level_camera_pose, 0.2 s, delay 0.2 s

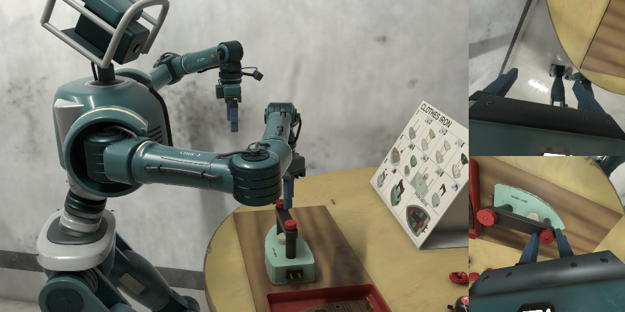R 92 541 1147, 0 100 0, -64 0 77, 33. L -22 459 1538, 0 100 1, 10 1 -99, 110. Base. Camera 1467, -1 35 94, 100 4 0
R523635537500600500436500577033 L494615634500600501510501401110 B500500500

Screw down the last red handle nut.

R523635537500600500411500546000
